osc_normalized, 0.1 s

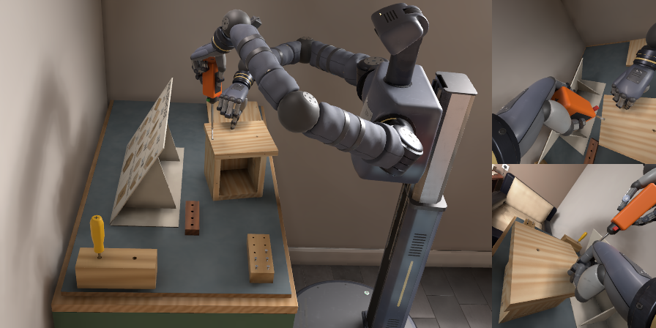R 503 -54 192, 13 46 -88, 22 85 48, 0, tips 21 44 80, 17 47 124, 6 44 74, -10 40 66, -22 38 60. L 570 22 375, -5 -1 -100, -80 60 3, 36, tips 16 -19 124, 24 -70 125, 6 -69 126, -10 -43 56, -22 -42 51. Base. Camera 443 1512 1093, 0 -83 -55, -100 -5 8

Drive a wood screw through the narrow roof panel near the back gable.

[0.000, 0.000, 0.000, 0.000, 0.000, 0.000, 1.00, 0.000, 0.000, 0.000, 0.000, 0.000, 0.000, 0.000, 0.000, 0.000, 0.000, 0.000, 0.000, 0.000, 0.000, 0.000, 0.005, 0.000, -0.030, 0.000, 0.000, 0.000, 0.56, 0.000, 0.000, 0.000, 0.000, 0.000, 0.000, 0.000, 0.000, 0.000, 0.000, 0.000, 0.000, 0.000, 0.000, 0.000, 0.000, 0.000, 0.000]
